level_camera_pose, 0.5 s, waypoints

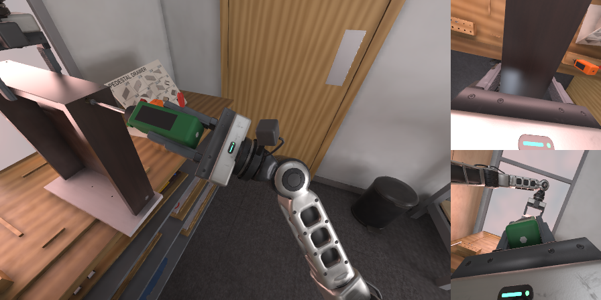R -92 143 225, -91 -36 19, 36 -51 78, 42. L -410 142 374, -4 100 2, 39 0 92, 87. Base. Camera 541, 0 66 75, 100 0 0
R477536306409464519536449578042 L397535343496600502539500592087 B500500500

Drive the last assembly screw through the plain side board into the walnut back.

R475536307409463519536450579032 L399535343498600502540499592066
